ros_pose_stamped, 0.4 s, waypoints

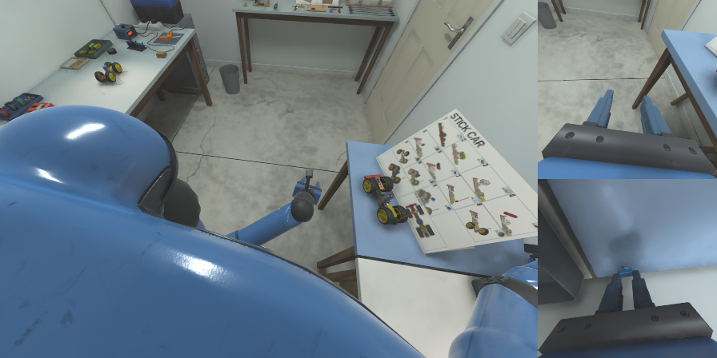R 600 -692 838, 18 -34 -93, 89 46 0, 21. L 490 75 819, 80 11 -58, 14 -99 0, 49. Base. Camera 88 34 1477, 43 26 -86, 52 -86 0
right_pose: {position: {x: 0.6000, y: -0.6921, z: 0.8385}, orientation: {x: 0.509, y: 0.839, z: -0.100, w: 0.165}}
right_gripper: {position: 0.0207}
left_pose: {position: {x: 0.4903, y: 0.0752, z: 0.8186}, orientation: {x: -0.888, y: -0.062, z: -0.455, w: 0.030}}
left_gripper: {position: 0.0488}
base: {forward: 0.0000, left: 0.0000, turn_left: 0.000}

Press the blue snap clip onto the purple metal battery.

right_pose: {position: {x: 0.6018, y: -0.6636, z: 0.8915}, orientation: {x: 0.275, y: 0.916, z: -0.133, w: 0.260}}
right_gripper: {position: 0.0002}
left_pose: {position: {x: 0.4900, y: 0.0754, z: 0.8187}, orientation: {x: -0.888, y: -0.063, z: -0.455, w: 0.030}}
base: {forward: 0.0001, left: 0.0000, turn_left: 0.000}
